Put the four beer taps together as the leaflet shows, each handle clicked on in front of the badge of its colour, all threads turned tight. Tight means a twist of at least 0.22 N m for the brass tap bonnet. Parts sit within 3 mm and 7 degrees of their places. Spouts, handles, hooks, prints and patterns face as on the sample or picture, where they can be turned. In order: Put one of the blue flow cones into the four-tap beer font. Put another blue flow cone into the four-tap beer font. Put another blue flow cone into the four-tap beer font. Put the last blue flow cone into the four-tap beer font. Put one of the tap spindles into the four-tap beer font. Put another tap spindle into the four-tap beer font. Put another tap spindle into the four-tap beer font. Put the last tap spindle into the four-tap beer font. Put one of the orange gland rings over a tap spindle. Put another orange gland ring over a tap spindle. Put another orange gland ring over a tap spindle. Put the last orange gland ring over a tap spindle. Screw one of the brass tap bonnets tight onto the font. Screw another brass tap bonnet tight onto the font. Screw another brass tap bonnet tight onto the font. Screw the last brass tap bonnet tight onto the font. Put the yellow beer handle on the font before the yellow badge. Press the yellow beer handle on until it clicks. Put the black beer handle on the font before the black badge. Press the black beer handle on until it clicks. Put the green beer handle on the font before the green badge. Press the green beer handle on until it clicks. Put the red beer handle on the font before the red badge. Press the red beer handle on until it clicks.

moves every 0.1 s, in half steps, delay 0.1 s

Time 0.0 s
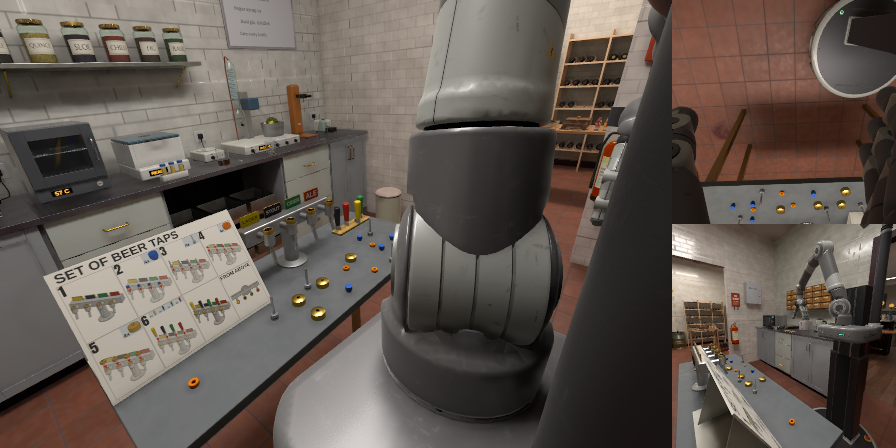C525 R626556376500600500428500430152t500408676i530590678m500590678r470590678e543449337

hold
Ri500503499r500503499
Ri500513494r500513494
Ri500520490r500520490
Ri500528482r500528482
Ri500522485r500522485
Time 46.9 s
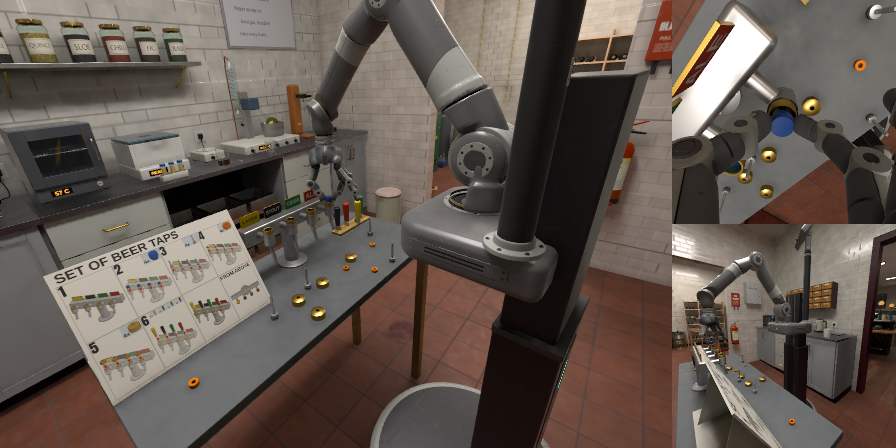C525 R489593511500600500600500499017t500477675i530595676m500518678r470599675e534462450

hold
Rt500503500m500495499
R500502500t500499500m500499500
R500500500t500498500m500501500
Rt500497500m500503500
Rt500496500m500504500
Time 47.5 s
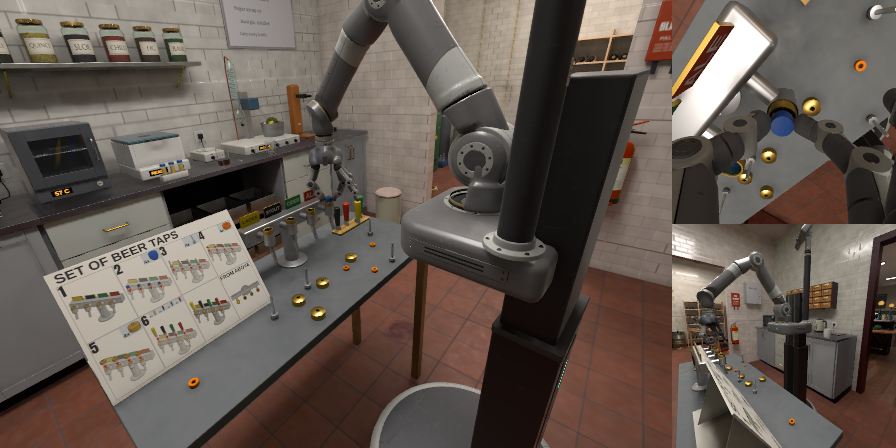C525 R489593511500600500600500499020t500476676i530595676m500519678r470599675e534462450

Rt500495500i500508496m500507500r500507496
Rt500497500i500516491m500506500r500514491
Ri500517491r500515491
R504496498i500516490r500514490
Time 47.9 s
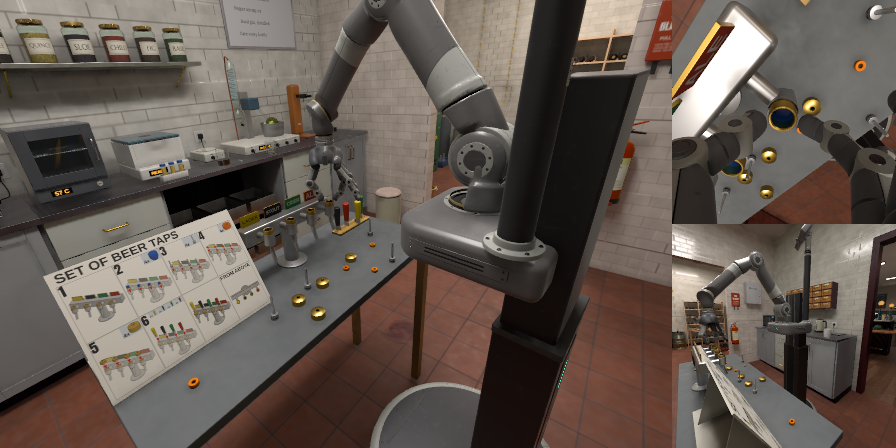C525 R489593511500600500600500499030t500471676i530602673m500525678r470604672e534462450

R521484489i500513490m500501500r500513490
R541476480i500511491r500510492
R566486468i500508493r500507494
R587508461500500496500i500505496
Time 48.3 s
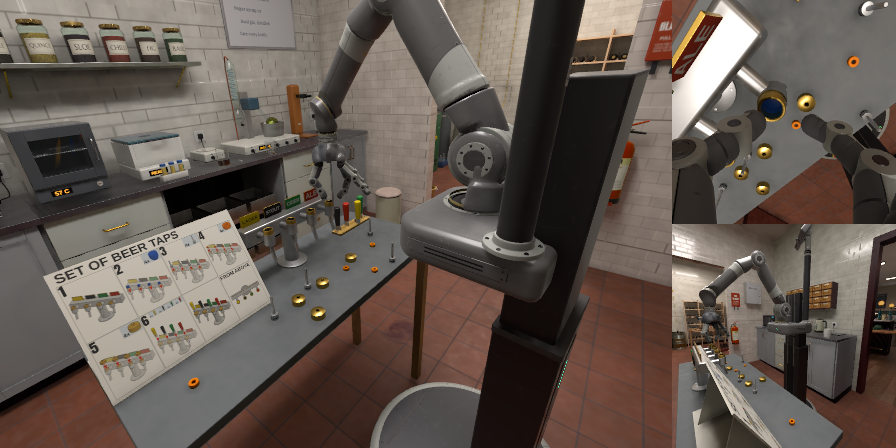C525 R494590509500600500600500499032t500471676i530619661m500526678r470621660e538459447

R592530462
R588544465498500494500r500503497
R584554467498500494500
R580560465500500494500
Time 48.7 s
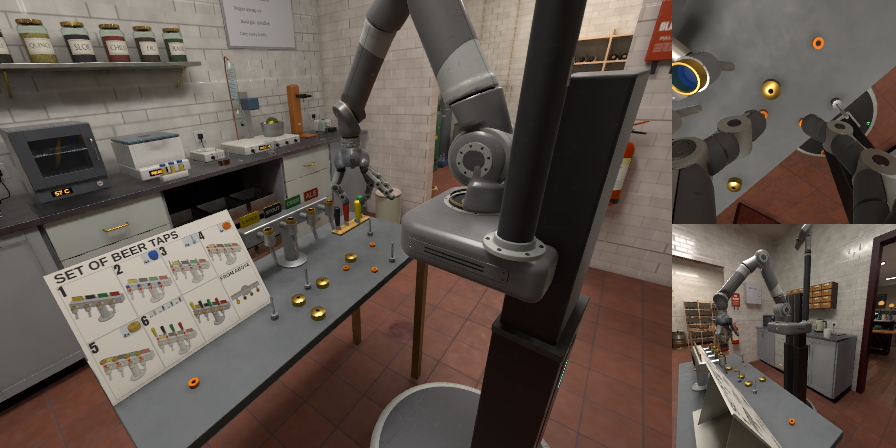C525 R513596501503600500600497499032t500471676i530625657m500527678r470622660e545454443

R578562463500500494500
R577560461500500494500
R568556462e501510524
R560550466500500496500e500512528
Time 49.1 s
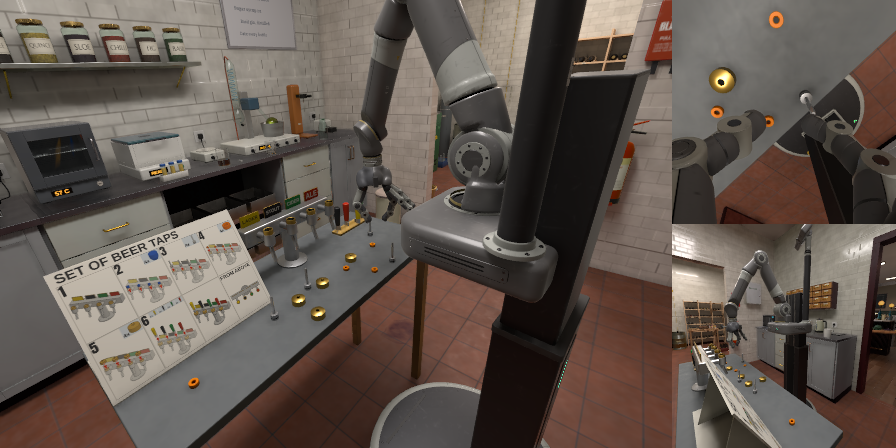C525 R531609493506600500600494500032t500471676i530625657m500527678r470622659e545455446

R541540476
R523530485
R510514495
hold
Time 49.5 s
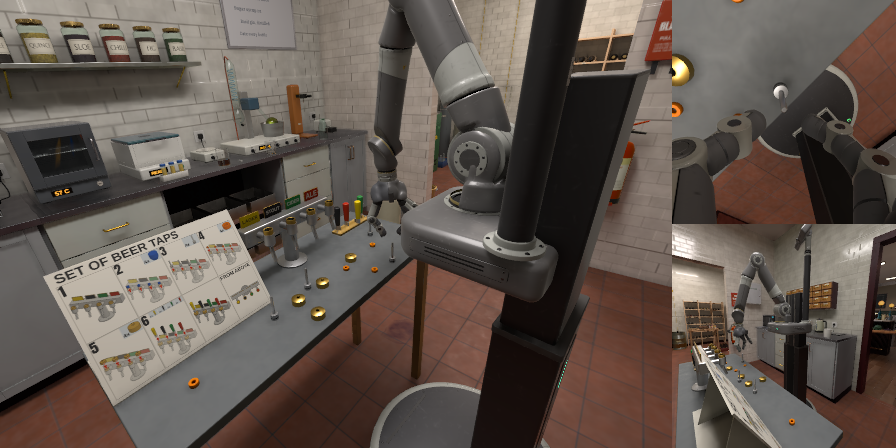C525 R541619487508600500600492500032t500471676i530625657m500527678r470622659e545458452

R500500500
hold
hold
hold
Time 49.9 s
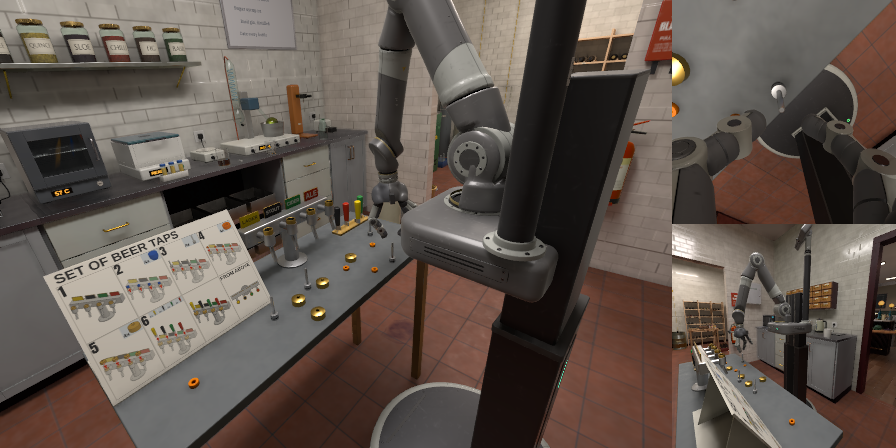C525 R541619487508600500600492500032t500471676i530625657m500527678r470622659e545458452

R502518498t500505500m500495500r500503497
R502538498
R500544500t500505500m500495500
R500538500t500502499m500497499r500503497
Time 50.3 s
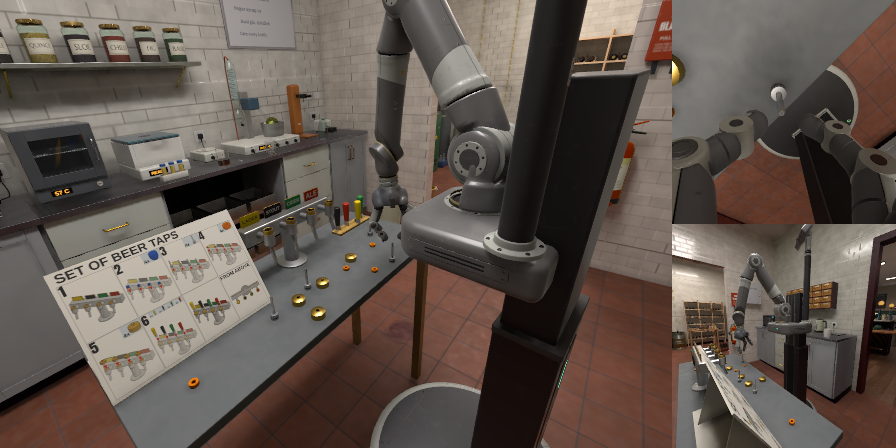C525 R541623487508600500600492500026t500474676i530625657m500524678r470622660e543461456

R500528500t500504499i500496504m500493498r500501499
R500520500t500501500i500500501m500498500r500503497
R500512500t500504499i500497503m500495498r500501499
Rt500500501i500501499m500502501r500504496
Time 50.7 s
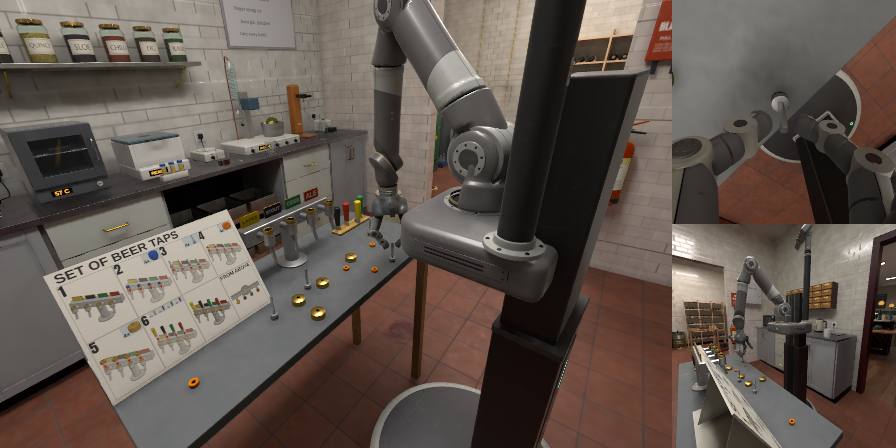C525 R541630487508600500600492500017t500477675i530623658m500518677r470621661e540466461

Rr500505496
Ri500503497
Rt500503500m500497500r500504496
Rt500505500m500496500
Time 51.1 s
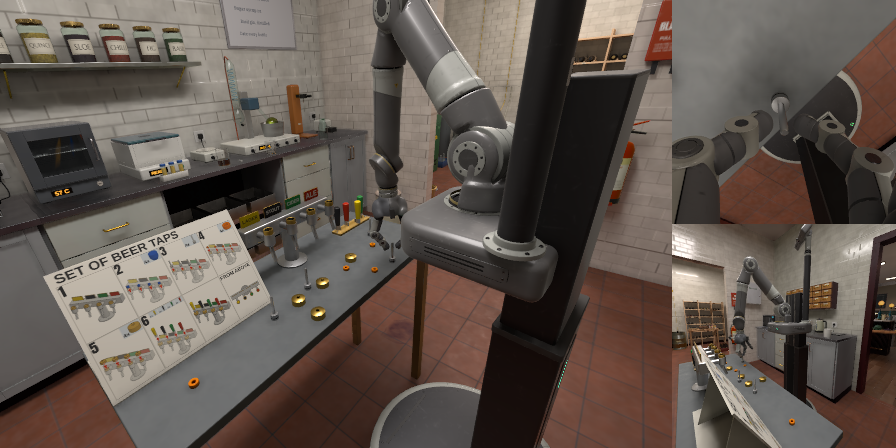C525 R541631487508600500600492500019t500478676i530622659m500519678r470623658e540466462

Rt500505500m500496500
Rt500505500m500496500
Rt500505500m500496500
Rt500505500m500496500
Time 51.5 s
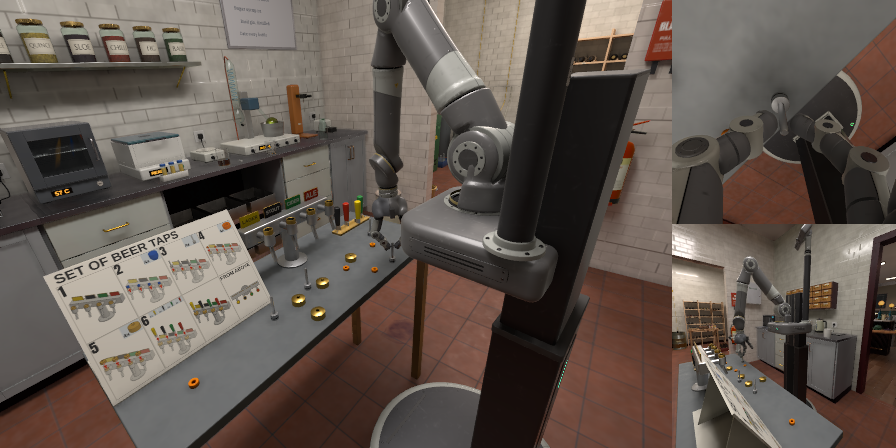C525 R541631487508600500600492500010t500482676i530622660m500515678r470624657e540466462

Rt500505500m500496500
Rt500501499i500503497m500498499
Rt500504498i500501499m500493497r500496503
Rt500506497i500497503m500489495r500493506
R500498500t500507497i500493505m500489495r500492506
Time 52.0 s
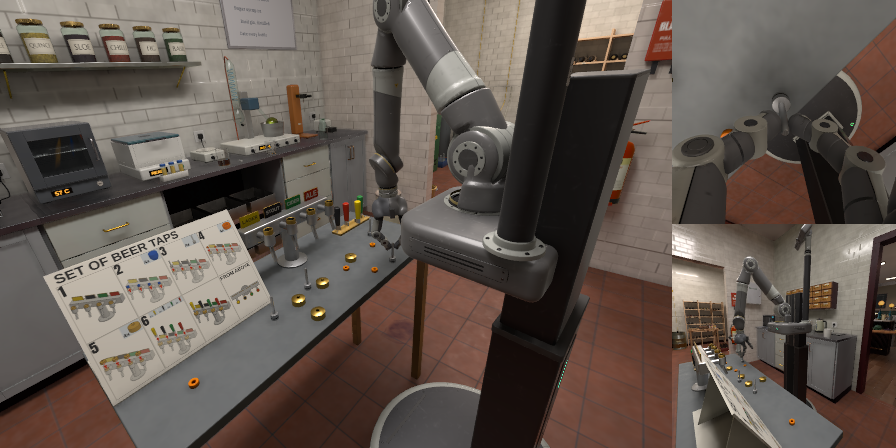C525 R541631487508600500600492500005t500485676i530621660m500513678r470624657e540466462

R498486500t500508497i500492506m500489496r500492506
R492472498i500492506m500489496r500492506
R472454492i500492505r500492505
R451440487t500507497i500492505r500492505
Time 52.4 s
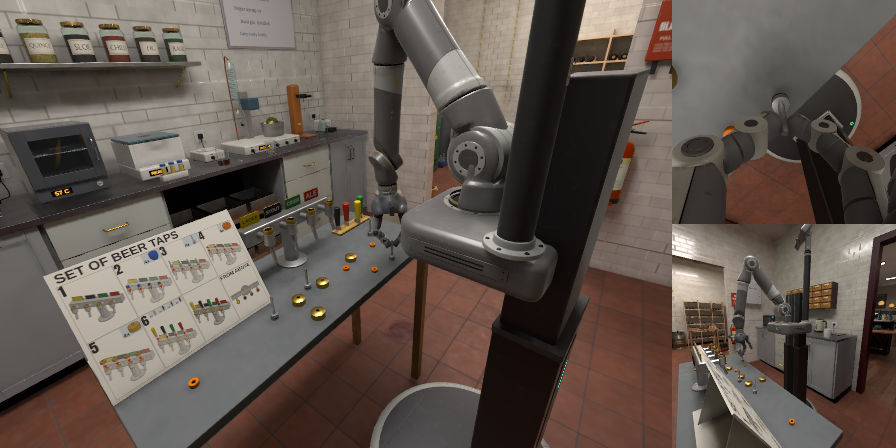C525 R540628487508600500600492499003t500486676i530613667m500512678r470614665e540464459

R431438482i500494504r500492505
R421440479i500493504r500492504
R417444477r500493504e501478444
R415446475i500497501r500493504
